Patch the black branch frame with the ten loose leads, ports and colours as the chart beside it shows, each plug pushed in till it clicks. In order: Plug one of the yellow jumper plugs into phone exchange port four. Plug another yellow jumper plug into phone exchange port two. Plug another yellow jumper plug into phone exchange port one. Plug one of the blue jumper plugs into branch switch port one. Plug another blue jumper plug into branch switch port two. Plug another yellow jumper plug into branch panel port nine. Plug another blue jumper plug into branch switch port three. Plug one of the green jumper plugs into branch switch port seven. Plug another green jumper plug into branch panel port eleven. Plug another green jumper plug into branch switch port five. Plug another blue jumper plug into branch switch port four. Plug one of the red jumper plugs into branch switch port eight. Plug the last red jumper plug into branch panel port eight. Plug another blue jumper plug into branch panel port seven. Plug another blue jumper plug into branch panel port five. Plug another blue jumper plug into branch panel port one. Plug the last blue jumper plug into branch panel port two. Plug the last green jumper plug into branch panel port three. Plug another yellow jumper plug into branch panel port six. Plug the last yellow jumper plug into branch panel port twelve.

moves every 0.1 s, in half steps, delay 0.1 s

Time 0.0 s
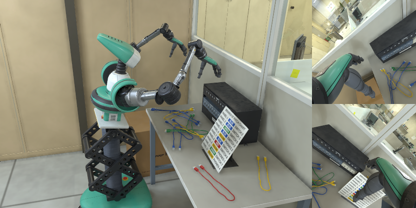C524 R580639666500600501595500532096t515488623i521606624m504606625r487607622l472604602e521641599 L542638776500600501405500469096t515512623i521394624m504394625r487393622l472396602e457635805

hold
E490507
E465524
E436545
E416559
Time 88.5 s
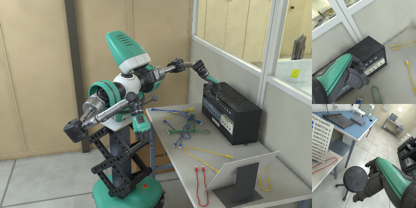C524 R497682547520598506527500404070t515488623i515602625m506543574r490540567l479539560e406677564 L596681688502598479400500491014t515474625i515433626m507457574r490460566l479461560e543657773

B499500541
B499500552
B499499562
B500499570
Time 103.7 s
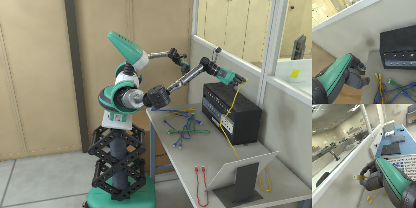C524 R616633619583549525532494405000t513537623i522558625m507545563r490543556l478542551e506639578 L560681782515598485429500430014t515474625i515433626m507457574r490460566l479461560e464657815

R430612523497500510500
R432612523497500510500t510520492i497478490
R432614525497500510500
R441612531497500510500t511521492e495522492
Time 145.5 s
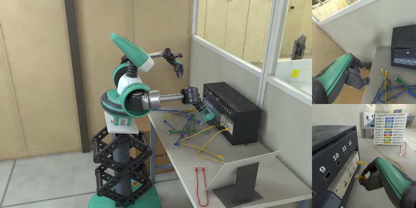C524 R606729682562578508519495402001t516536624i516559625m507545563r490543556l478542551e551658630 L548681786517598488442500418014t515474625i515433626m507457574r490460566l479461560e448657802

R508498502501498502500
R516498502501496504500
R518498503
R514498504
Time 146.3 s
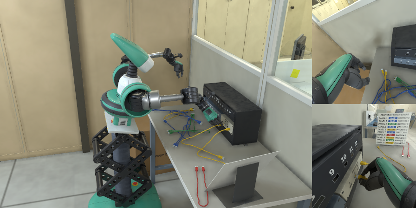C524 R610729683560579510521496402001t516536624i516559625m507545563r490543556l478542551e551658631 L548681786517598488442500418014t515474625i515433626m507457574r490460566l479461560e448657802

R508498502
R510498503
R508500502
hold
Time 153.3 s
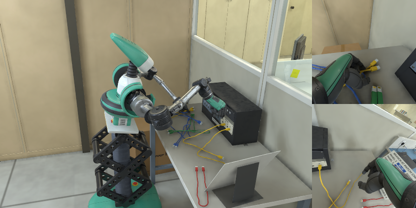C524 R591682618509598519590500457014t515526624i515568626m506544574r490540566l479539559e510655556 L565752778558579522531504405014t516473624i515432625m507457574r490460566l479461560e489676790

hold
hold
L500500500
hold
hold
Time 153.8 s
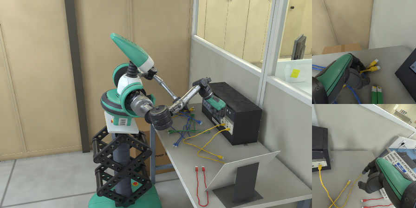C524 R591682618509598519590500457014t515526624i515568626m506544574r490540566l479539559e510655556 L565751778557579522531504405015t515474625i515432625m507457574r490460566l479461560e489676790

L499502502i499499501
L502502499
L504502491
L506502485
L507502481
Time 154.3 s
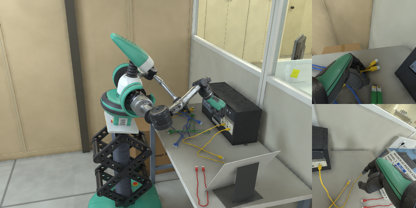C524 R591682618509598519590500457014t515526624i515568626m506544574r490540566l479539559e510655556 L565751777557579522531504405015t515475625i515431626m507457574r490460566l479461560e490676790

L507502479i500501499
L508502479
L506502483i501502499
L503502488i501503500
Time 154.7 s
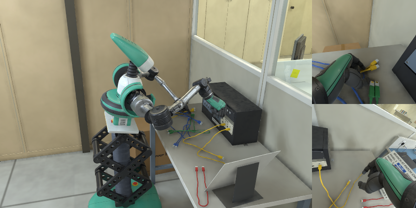C524 R591682618509598519590500457014t515526624i515568626m506544574r490540566l479539559e510655556 L566751774557579522531504405016t515475625i515430626m507457574r490460566l479461560e492676788

Li500503500
hold
hold
L500492500498500501500t500499500i500503499
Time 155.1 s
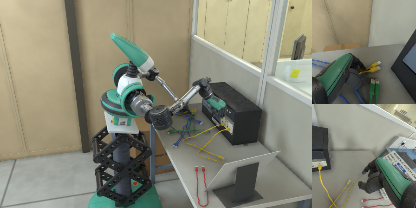C524 R591682618509598519590500457014t515526624i515568626m506544574r490540566l479539559e510655556 L567751772557579522531504405016t515474625i515431626m507457574r490460566l479461560e493677787

L500478500l501499500
L497460505l501500500
L493450511
L492454514i500499501
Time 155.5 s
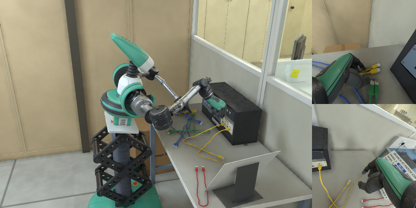C524 R591682618509598519590500456014t515526624i515568626m506544574r490540566l479539559e510655556 L566747773557579521531503405014t515474625i515434625m507457574r490460566l479461560e492675789

L495466513
L496480507
hold
hold
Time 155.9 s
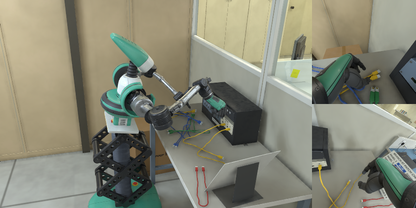C524 R591682618509598519590500457014t515526624i515568626m506544574r490540566l479539559e510655556 L565740775557579521531503405014t515474625i515432626m507457574r490460566l479461560e488671791

hold
L508506502
L518510503501502498500
L529516501501502496500
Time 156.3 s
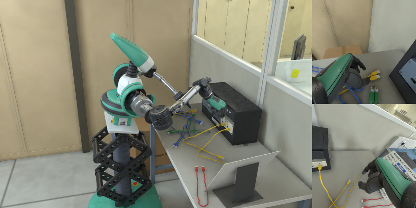C524 R591682618509598519590500456014t515526624i515568626m506544574r490540566l479539559e510655556 L566741775557579521531503405014t515474625i515432626m507457574r490460566l479461560e489672791

L535520501502502494500
L539524502503502495500
L539524502503504495500
L531518502
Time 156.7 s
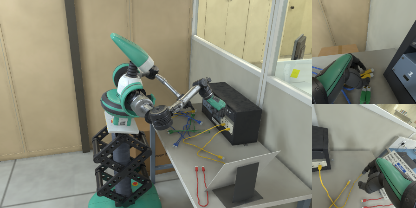C524 R591682618509598519590500456014t515526624i515568626m506544574r490540566l479539559e510655556 L574745776560577522530504405014t515474625i515432626m507457574r490460566l479461560e493674788

L522512502501502496500
L512506501
hold
hold
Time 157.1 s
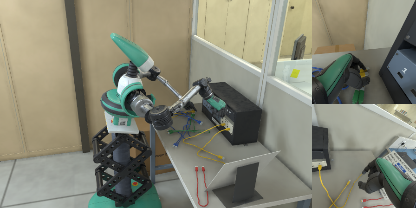C524 R591682618509598519590500457014t515526624i515568626m506544574r490540566l479539559e510655556 L578747776562576521529504404014t515474625i515432626m507457574r490460566l479461560e496676786

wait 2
L500502500
L500504500
L500506500
L500504500
L498504499
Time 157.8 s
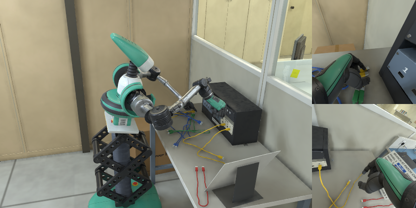C524 R591682618509598519590500457014t515526624i515568626m506544574r490540566l479539559e510655556 L578748776562576521529504404014t515474625i515432626m507457574r490460566l479461560e496676786

L498504499
L500504500
L500504500
L500500500
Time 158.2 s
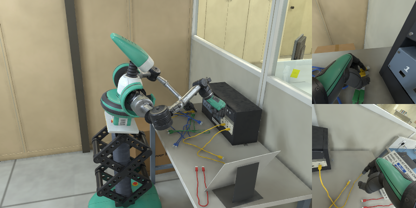C524 R591682618509598519590500457014t515526624i515568626m506544574r490540566l479539559e510655556 L578749776562575521529504404014t515474625i515433626m507457574r490460566l479461560e496677785

hold
hold
Li499500499
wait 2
L497500505
L495500513
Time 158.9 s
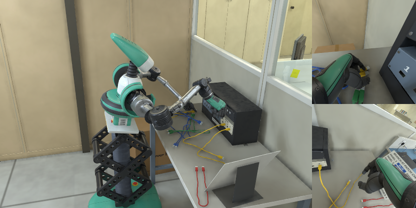C524 R591682618509598519590500457014t515526624i515568626m506544574r490540566l479539559e510655556 L578749776562576521529504404014t515474625i515433625m507457574r490460566l479461560e496677785

L494500517
L495500519i499499501
L495500517
L496500515
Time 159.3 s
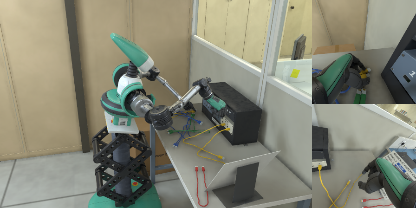C524 R591682618509598519590500457014t515526624i515568626m506544574r490540566l479539559e510655556 L577749779562576521529504404014t515474625i515433625m507457574r490460566l479461560e494676787

L497498510i500501500
hold
hold
L500500500
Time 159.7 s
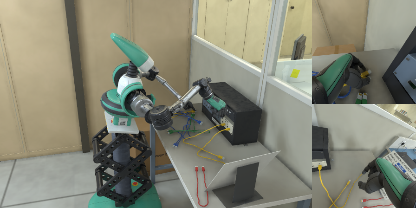C524 R591682618509598519590500457014t515526624i515568626m506544574r490540566l479539559e510655556 L576749781562576521529504404014t515474625i515432626m507457574r490460566l479461560e493676788

L500498500
L498492499
L493482496
L482474489
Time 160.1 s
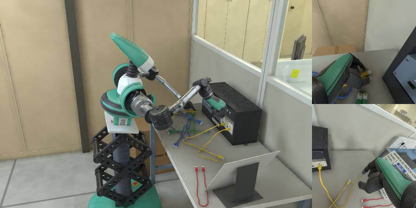C524 R591682618509598519590500457014t515526624i515568626m506544574r490540566l479539559e510655556 L576748781562576521529504404014t515474625i515433626m507457574r490460566l479461560e492675788

L470472480
L459474475
L458476472
L465480476
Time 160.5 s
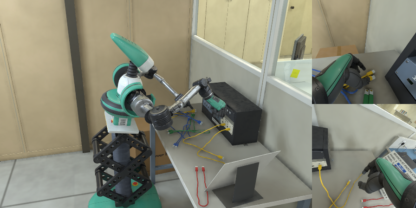C524 R591682618509598519590500457014t515526624i515568626m506544574r490540566l479539559e510655556 L569743777562576521529504404014t515474625i515433626m507457574r490460566l479461560e490674790

L474486481
L486492490
L495498497
hold
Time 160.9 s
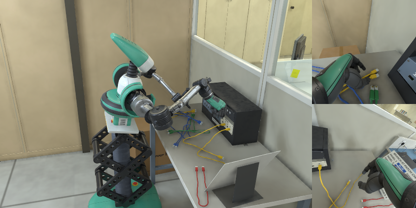C524 R591682618509598519590500457014t515526624i515568626m506544574r490540566l479539559e510655556 L565740774562575521529504404014t515474625i515433626m507457574r490460566l479461560e487673792

hold
L508504502
L518510503
L528518503499502502500
L534522505
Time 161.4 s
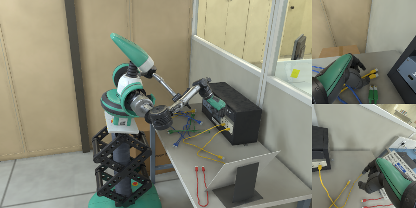C524 R591682618509598519590500457014t515526624i515568626m506544574r490540566l479539559e510655556 L566741774562576521529504404014t515474625i515433626m507457574r490460566l479461560e489673791

L538524506
L536524505
L530520504
L522514502
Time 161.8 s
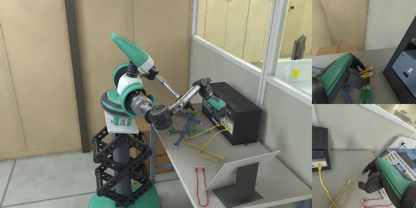C524 R591682618509598519590500456014t515526624i515568626m506544574r490540566l479539559e510655556 L574746775561576521528504404014t515474625i515433626m507457574r490460566l479461560e493676788

L512506501
hold
hold
L498500501499500502500
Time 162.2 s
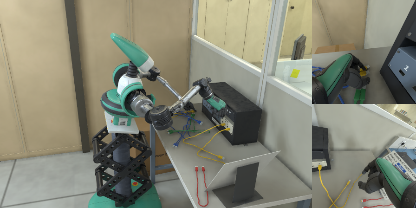C524 R591682618509598519590500457014t515526624i515568626m506544574r490540566l479539559e510655556 L577748775561576521528504404014t515474625i515433626m507457574r490460566l479461560e495677786

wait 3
L500500500
L500502500
L501504498
L500506500
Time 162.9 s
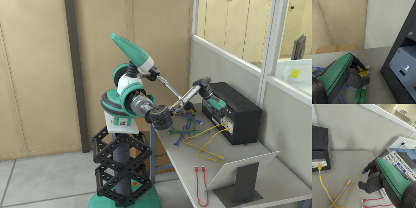C524 R591682618509598519590500457014t515526624i515568626m506544574r490540566l479539559e510655556 L577749775561577521528504404014t515474625i515433626m507457574r490460566l479461560e495677786

L498506499
L500500500
L500498500i500499500
hold
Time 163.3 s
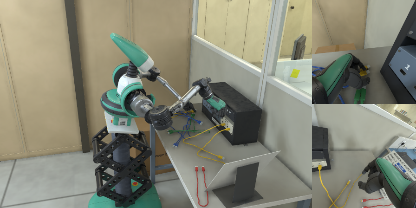C524 R591682618509598519590500457014t515526624i515568626m506544574r490540566l479539559e510655556 L577749775561577521528504404014t515474625i515433626m507457574r490460566l479461560e495677786

hold
hold
hold
hold
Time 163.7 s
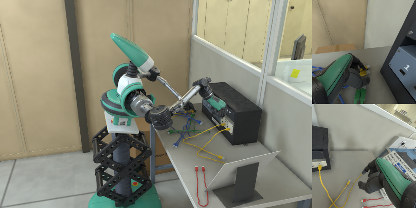C524 R591682618509598519590500457014t515526624i515568626m506544574r490540566l479539559e510655556 L577749775561577521528504404014t515474625i515433625m507457574r490460566l479461560e495677786

L499502504
L496504507
L496506509
L495506511
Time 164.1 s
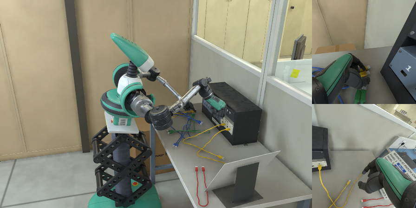C524 R591682618509598519590500457014t515526624i515568626m506544574r490540566l479539559e510655556 L577749776561577521528504404013t515474625i516434625m507457574r490460566l479461560e495677786

L497506512
L497506512i499496501
L497504510
Li498494501
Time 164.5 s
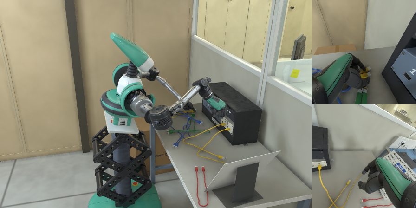C524 R591682618509598519590500456014t515526624i515568626m506544574r490540566l479539559e510655556 L576749778561576521528504404012t515474625i516437625m507457574r490460566l479461560e494677787

Li498493501
Li498493501
L500500500500500500500i498493501
L499496502
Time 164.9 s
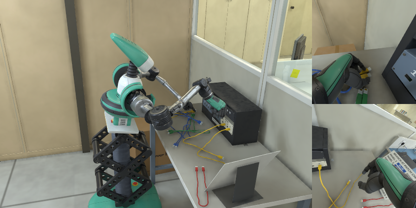C524 R591682618509598519590500457014t515526624i515568626m506544574r490540566l479539559e510655556 L576749778561576521528504404013t515474625i515434625m507456574r490460566l479461560e493677787

L501490502497500503500i498494501
L508484508495500513500i499498501
L516480517491498527500i501503500
L524482525487498540500i501505499
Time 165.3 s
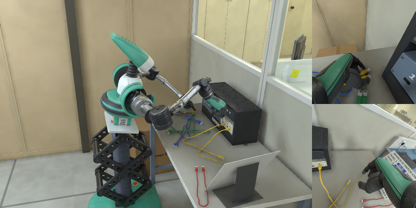C524 R591682619509598519590500457014t515526624i515568626m506544574r490540566l479539559e510655556 L577747780556581519528504404016t515474625i514428626m507457574r490460566l479461560e493675788

L527488530485498548500
L526492526486500544500
L520494520489500534500
L512496511493500521500
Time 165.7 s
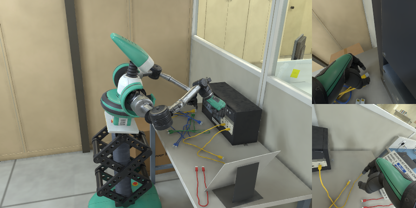C524 R591682618509598519590500456014t515526624i515568626m506544574r490540566l479539559e510655556 L581746785528595511528503404014t515474625i515432625m507457574r490460566l479461560e499672784

hold
L499498502
hold
hold
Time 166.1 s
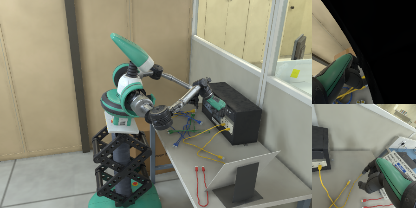C524 R591682618509598519590500457014t515526624i515568626m506544574r490540566l479539559e510655556 L582745786522597509528503404014t515474625i515432625m507457574r490460566l479461560e501672781

hold
L491498494503500495500
L481496487505500487500
L466492479507500479500
L460490473509500473500
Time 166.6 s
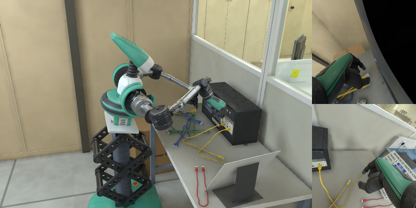C524 R591682618509598519590501457014t515526624i515568626m506544574r490540566l479539559e510655556 L580745785526596511528503404014t515474625i515432625m507457574r490460566l479461560e500672783

L454490469508500469500
L454490469508500469500
L456490470510500470500
L458492470510500470500
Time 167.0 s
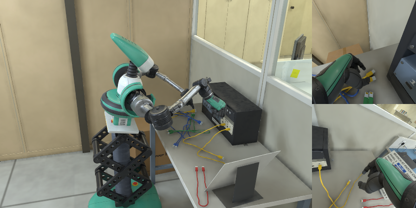C524 R591682618509598519590500457014t515526624i515568626m506544574r490540566l479539559e510655556 L572742779546587517528503404014t515474625i515432625m507457574r490460566l479461560e492672789

L465494474509500475500
L474494481505500483500
L486498490503500490500
hold
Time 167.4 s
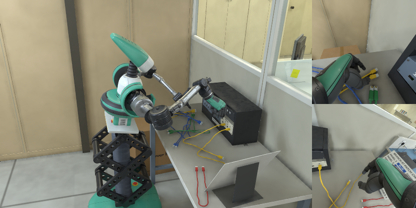C524 R591682618509598519590500457014t515526624i515568626m506544574r490540566l479539559e510655556 L565740774561577521529504404014t515474625i515432625m507457574r490460566l479461560e488673792

hold
hold
L510502509499500502500
L521504516498500506500
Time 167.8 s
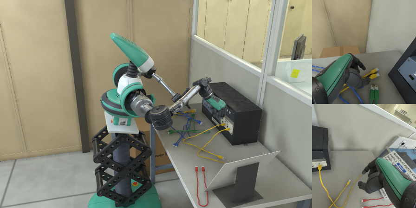C524 R591682618509598519590500457014t515526624i515568626m506544574r490540566l479539559e510655556 L565740773562576522529504404014t515474625i515432625m507457574r490460566l479461560e487673792

L534508528497500510500
L543512534497500512500
L546516539496500514500
L546516537495502513500
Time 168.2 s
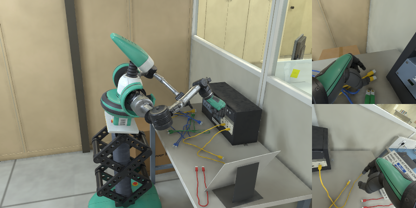C524 R591682618509598519590500457014t515526624i515568626m506544574r490540566l479539559e510655556 L571743779557579521529504404014t515474625i515432625m507457574r490460566l479461560e490673790

L543514534495502511500
L539514531497500512500
L525520521498500508500
L512524511499500504500
